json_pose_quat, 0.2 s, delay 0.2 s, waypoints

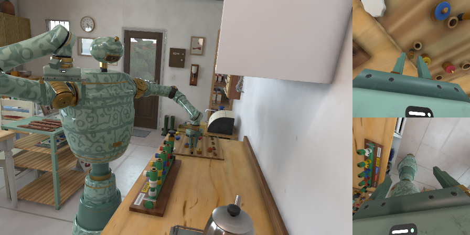R 251 -331 442, 0 0 -100, -50 -87 0, 110. L 350 470 66, 0 0 -100, 33 94 -1, 31. Base. Camera 999 -735 619, -53 80 -26, 82 57 8
{"right": {"position": [0.251, -0.331, 0.442], "rotation": [0.000, 0.967, -0.256, 0.000], "gripper": 0.110}, "left": {"position": [0.350, 0.470, 0.066], "rotation": [0.002, -0.168, -0.986, 0.002], "gripper": 0.031}, "base": [0.000, 0.000, 0.000]}

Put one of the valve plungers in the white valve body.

{"left": {"position": [0.349, 0.470, 0.054], "rotation": [0.000, -0.175, -0.985, 0.002]}}
